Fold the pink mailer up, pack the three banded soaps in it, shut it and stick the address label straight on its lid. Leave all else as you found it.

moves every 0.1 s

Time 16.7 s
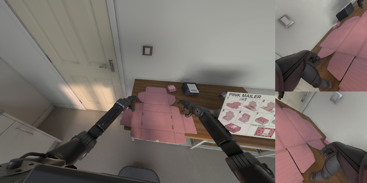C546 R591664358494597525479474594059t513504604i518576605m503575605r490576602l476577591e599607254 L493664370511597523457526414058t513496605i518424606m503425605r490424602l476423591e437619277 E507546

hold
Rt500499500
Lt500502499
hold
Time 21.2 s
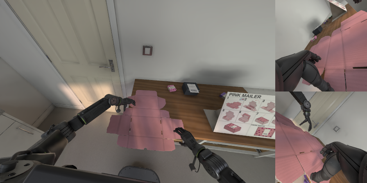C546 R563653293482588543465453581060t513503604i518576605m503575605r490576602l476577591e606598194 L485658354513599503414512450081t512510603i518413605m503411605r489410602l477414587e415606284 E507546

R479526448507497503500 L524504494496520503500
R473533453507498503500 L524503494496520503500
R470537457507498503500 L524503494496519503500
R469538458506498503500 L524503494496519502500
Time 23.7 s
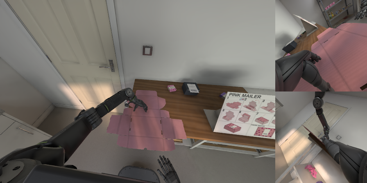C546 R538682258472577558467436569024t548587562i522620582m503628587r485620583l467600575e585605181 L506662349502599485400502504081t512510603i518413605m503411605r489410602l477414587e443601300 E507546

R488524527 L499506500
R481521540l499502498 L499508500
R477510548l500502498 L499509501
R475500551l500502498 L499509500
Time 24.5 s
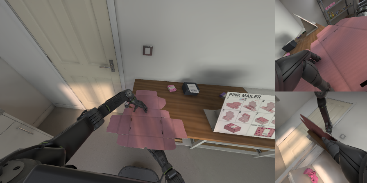C546 R527685284473578557466437570024t547587562i522620582m503628586r485622582l467604570e577617193 L506666350503599486400504503081t512510603i518413605m504410605r489410602l477414587e446601300 E507546

R503440510493500497500
R504441516493500496500r499500500 Lt501500500m498500501
R504443522492500496500 Lt501500500
R504446529492500496500m500502497r499501499e494507508
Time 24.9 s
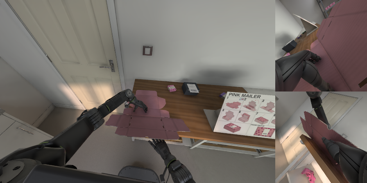C546 R528662290477585548463447576024t547587562i522620582m504628587r486620584l467605570e578614189 L506666350503599486400504503081t512511603i518413605m504410604r489410602l477414587e446601300 E507546

R504450535492500496500e492515521
R505455541493500496500r499502498e493521536
R505461543493500497500
R503474531495500498500m499502498r499503497 Lm498500502
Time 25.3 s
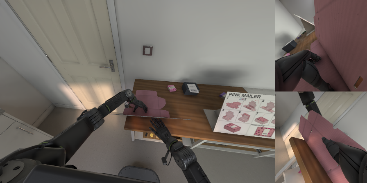C546 R530646303481590538460457581024t547587562i522620582m504628586r485619584l467605570e576620200 L506665350503599486400504504081t512511603i518413605m504410605r489410602l477413587e446601300 E507546

R502486516m499502498r499504496
Rm499500500 L500505498
Rm500499501r500503496 Lt500499500
Rr499503495
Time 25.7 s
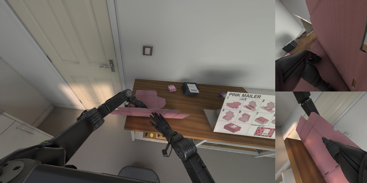C546 R530642307482591536460459582025t547587562i522620582m503630584r485622583l467605570e576622204 L506665350504599486400504504081t513511603i518412605m503410605r489410602l477413587e446602300 E507546

Rm500499501r499502497
hold
Rr499503496
Rr499503495 Lt501499500
hold
Rr499503495 Lt501498500
R500503496501501500500r499503495
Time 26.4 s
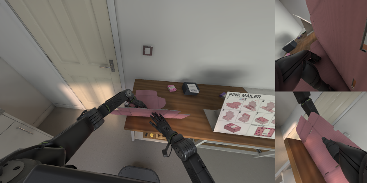C546 R530642307482591537460459582024t547587562i522620582m503629585r486621583l467605570e576622204 L506665350504599486400504504081t513510603i518412605m503410605r489410602l477413587e446602300 E507546

R498516480504501502500r499503495 Lt501497501m498501501
R496530464506500503500r498503494 Lt501497501
R495542456508500504500r498503495
R495549458509500504500r499502495
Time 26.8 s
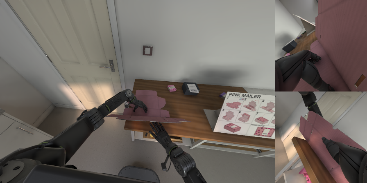C546 R529651297480588543462453579024t547587562i522620582m503628586r485623581l467605570e577617193 L506665350504599486400504504081t513510603i518412605m503410605r489410602l477413587e446601300 E507546

R496555464509500505500r499502495
R497559470509500504500r500502496 Lt500497500
R497559471507500503500r500501498
R497556468r500501499
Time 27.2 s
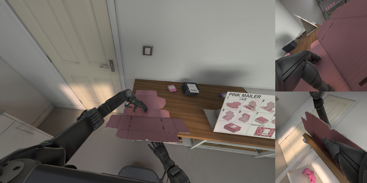C546 R527671285476582552465442573024t547587562i522620582m503628586r485623581l467605570e578614189 L506665350503599486400504504081t514509603i518412605m503410605r489410602l477413587e446602300 E507546

R497550462499500500500r500501499 Lm499501500
R498542460497500499500 L500501498t500497501
R499527471 L502485496500499502500
R499512486498499499500 L504470490501498501500m499502501
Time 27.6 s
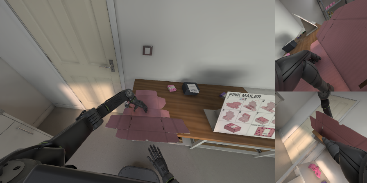C546 R526687272476582552465443574024t547587562i522620582m503628586r485623580l467605570e575614187 L506663349502599486400503503081t514506603i518412605m502411605r489410602l477413587e444602299 E507546

R499503495 L511469474504496501500t499503500m500501500e465504490
L517481457506493500500t499504500m501499500
L522491446507491500500t499504500
L524497444507491499500
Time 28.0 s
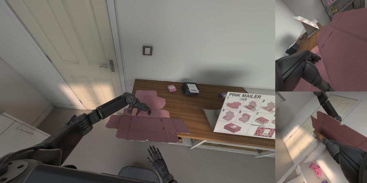C546 R526688271476583551464444574024t547587562i522620582m503628586r485624580l467605570e576614187 L512656336502600494400501494081t513510603i518412605m503410606r489410602l477413587e432605294 E507546

L522506450506492499500
L518515459505493499500
L511522474
L505525487
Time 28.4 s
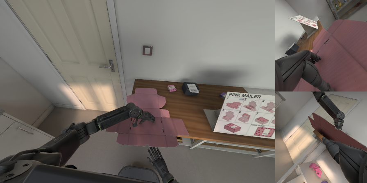C546 R526688271476583551464444574024t547587562i522620582m503628586r485624580l467605570e576614187 L518661324503600500401503487081t512511603i518412605m503410606r490410602l477413587e429611286 E507546

L501522496
R500496499499500500500 L500517499
R501484498496500499500 L500509499
R501470498493500497500m500500501 L499507499
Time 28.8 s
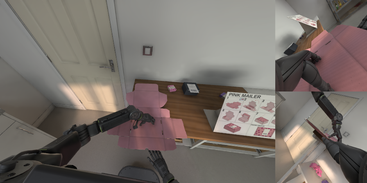C546 R527686271476584549464445575024t547587562i522620582m503628587r485624580l467605570e576613186 L518666323504600500401504487081t512511603i518412605m503410605r490410602l477413587e431612285 E507546

R502461502490500495500
R503458507489500494500m501502498r501500500
R503458515488500493500m501504496 Lt501498501
R504461522486500493500l499500500 Lt502497501
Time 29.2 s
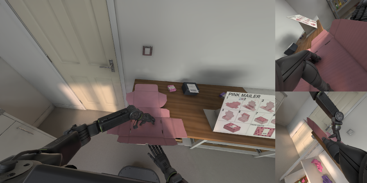C546 R528671274483592534460462583023t547587562i522620582m504627589r486619586l467604571e574608180 L518666324503600501401503487081t511512602i518412605m502411605r490410602l477413587e431612286 E507546

R504466530485500492500m500505494
R505472536484500492500m499504495 L498508500m502498500
R505480539484501491500m499504495r498505493l500500499e478531537 Lt503496501
R505487538484501492500m498503495e479532544 Lt504497501m502500501
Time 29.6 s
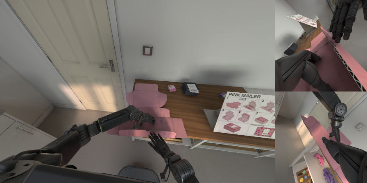C546 R530663284493599515457483589024t547587562i522620582m505629586r487620584l466603572e569615186 L518666323503600501401503487081t511511603i518412605m503410605r490410602l477413587e431612285 E507546

R503494527489501494500m498501497r497504494 Lm502500501
Rm498502497r497504495l500501499
Rm497501498r497503496
Rm497502498r500499501
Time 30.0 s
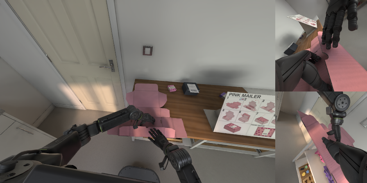C546 R531661288497600508457491590024t547587562i522620582m505629584r484624578l466603572e565621194 L519666323503600501401503487081t512511603i518412605m503409605r490410602l477413587e431612285 E507546

Rm496501498r501498503l500501498 Lt504496501m502501501
Rm496500500r501498504
Rr501499501
R500501501m497500500r501498502l500501499 Lt504495501
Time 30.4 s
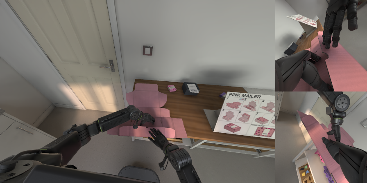C546 R531661288497600508457491590025t547587562i522620582m504629584r485622582l467603572e565621194 L518666323503600501401503487081t512511603i518412605m504409605r490410602l477413587e431612285 E507546

Rm497500501l500501499
Rr500499500 Lt504496500m501502501
Rm497500500r500499500l500501498 Lm501503501
Rr499503496
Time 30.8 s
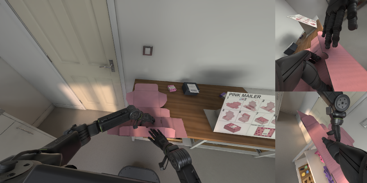C546 R531661288497600508457491590025t547587562i522620582m503629585r486617587l467603572e565621194 L518666323503600501401503487081t513510602i518412605m503409605r490410602l477413587e431612285 E507546

Lt505497501
Rm497500501l500501499 Lt504496501m501504501
Rm497501500l500501499
Rm498500500
Rm498499501l499501498 Lm501504501
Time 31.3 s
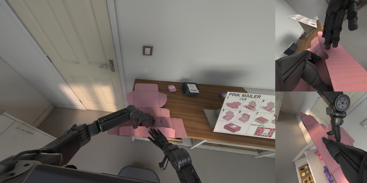C546 R530661288497600508457491590025t547587562i522620582m503630585r485619585l467604571e565621194 L518666323503600501401503487081t513511602i518412605m503409605r490410602l477413587e431612285 E507546

Lm501505502
Rm498500499
Rm498501499l500501499
Rm498500500l500501499
Lm501506501
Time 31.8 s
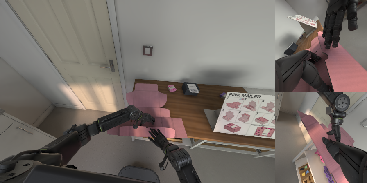C546 R531661288497600508457491590025t547587562i522620582m503630585r485619585l466603572e565621194 L518666323503600501401503487081t513511602i518412605m503409605r490410602l477413587e431612285 E507546

Rm498501498r500499500l500501498
Rm498500499r500502497
Rm498499500
Rm498499501l500501499
R503498497498498500500l500501499
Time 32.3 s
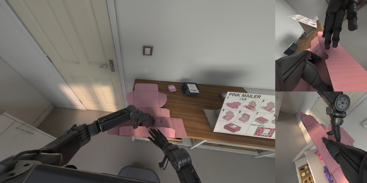C546 R530661288497600508457491590025t547587562i522620582m504629584r486619586l467603572e565621194 L518666323503600501401503487081t513511602i518412605m503409605r490410602l477413587e431612285 E507546

R508492487495493498500 Lm502507502
R513488477493488496500l500501498
R514489471491486495500
R515495467491485495500m499499502r499503496
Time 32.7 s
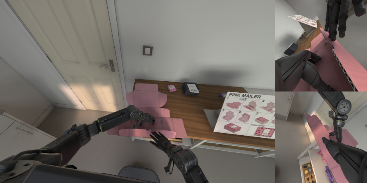C546 R534658282500600502446498584024t547587562i522620582m502629585r486619585l467603572e574618193 L518666323503600501401503487081t513511602i518412605m504409605r490410602l477413587e431612285 E507546

R517502464493484496500m501500501l500501499 Lm501508501
R526507465495485497500m502500500r499503495l500501499
R542510471496490497500r500499500
R556510479496496497500r500502497l499501499e546462489
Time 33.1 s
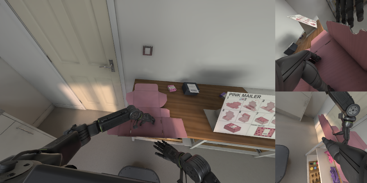C546 R543660270505600495433507574024t547587562i522620582m503629586r485619585l467604571e589609189 L518666323503600501401503487081t513511602i518412605m504410605r490410602l477413587e431612285 E507546

R563510485496499497500e543460493
R561507495497500497500
R552500512498499498500
R540493528499497499500 Lt503495501m501508502
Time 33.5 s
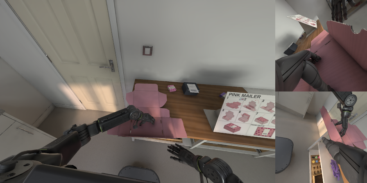C546 R564662267508599492432511572024t547587562i522620582m504629585r485619585l466604571e603596189 L518666323503600501401503487081t513511602i518412605m503410605r490410602l477413587e431612285 E507546

R528487538499495499500
R518484542500492499500
R506484544500488500500
R495486543500484500500r499503496e507515549
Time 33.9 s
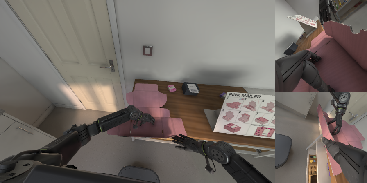C546 R572658279509599492427512567024t547587562i522620582m504629585r486619586l466604570e612596204 L518666323503600501401503487081t513511602i518412605m503410605r490410602l477413587e430612285 E507546

R484488542500481500500r499504495e498521551
R479491535501481500500r499503496 Lt502495501
R484494521
R492496509r500499500
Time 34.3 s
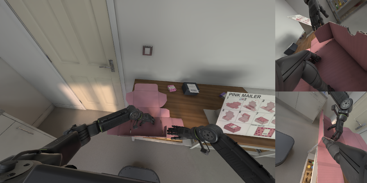C546 R567654294511599494413513548023t547587562i522619583m504627587r485620585l466604570e611602219 L518666323503600501401504487081t514511602i518412605m504411605r490410602l477413587e430612285 E507546

Rm500503497
Ri500502498r500503496
Lt501495501
Ri501502498m500501498
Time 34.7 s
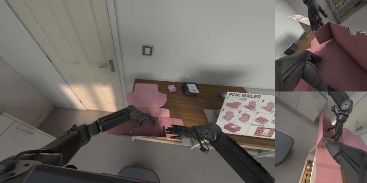C546 R566654295511599494413512548025t547587562i522620582m504630585r486619586l466604570e611603220 L518666323503600501401503487081t513511602i518412605m503411605r490410602l477413587e430612285 E507546

R499500500500499500500
Ri501502497m500500499
Ri501501499m500499501
R499500499i501501498r500499500
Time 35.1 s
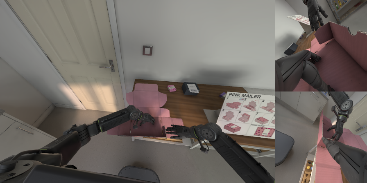C546 R566654295511599495413512547025t547587562i522620582m504630584r485619585l466604570e611603220 L518666323503600501401503487081t513511602i518412605m503411605r490410602l477413587e430612285 E507546

Ri501502497r500502497 Lm501507502
Ri501499500 Lt501495501
R501500499i501503496
R516500493i501503495m500499501
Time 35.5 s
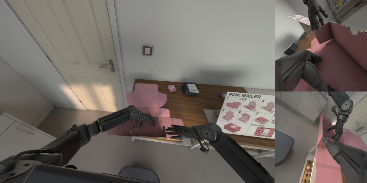C546 R566654295511599495413512547023t547587562i523619584m503629585r486619586l466604570e611603220 L518666323504600501401504487081t513511602i518412605m503410605r490410602l477413587e430612285 E507546

R535500484i500500499 Lt500495501
R549501485501501501500i499500500 Lm501507501
R552504493502501503500i499500500m500501500
R542508515503502506500i500503496
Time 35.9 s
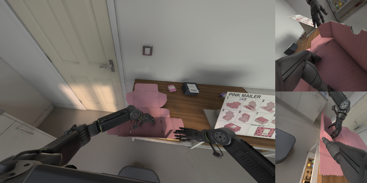C546 R581655290509600496413510548023t547587562i522618585m503629586r486619585l466604570e617593214 L518666323503600501401503487081t513511602i518412605m503410605r490410602l477413587e430612285 E507546

R529512537505503509500
R520514553506503510500
R516515558507503511500i500499500
R515515559508503511500
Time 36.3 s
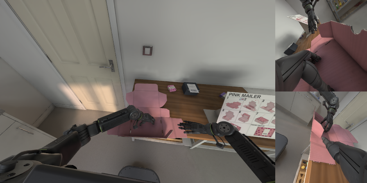C546 R590660306496600502414496551023t547587562i522618585m503629586r486619585l466604570e612601224 L518666323503600501401503487081t513511602i518412605m503410605r490410602l477413587e430612285 E507546

R514515559508504511500i500503496
R514515560508504511500
R513516560508504511500i501504495
R501519556506503509500
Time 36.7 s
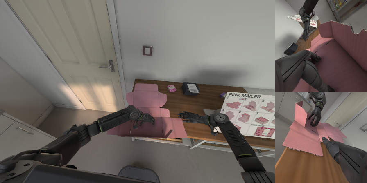C546 R596665327481598512418478554023t547587562i522618585m503629586r486619585l466604570e603608245 L518666323503600501401503487081t513511602i518412605m503411605r490410602l477413587e430612285 E507546

R485523551504502505500 Lm501506502
R470524541
R461521531
R462512515
